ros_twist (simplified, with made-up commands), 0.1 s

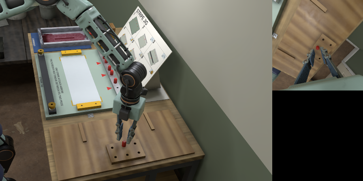R 549 -292 78, 0 0 -100, 78 -63 0, 26. Base. Camera 241 -1023 943, 32 71 -63, 94 -32 12

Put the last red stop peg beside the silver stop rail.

twist: {linear: {x: 0.011, y: 0.011, z: -0.035}, angular: {x: -0.04, y: -0.02, z: 0.00}}
gripper: {position: 0.026}
cmd_vel: {linear: {x: 0.000, y: 0.000}, angular: {z: 0.00}}
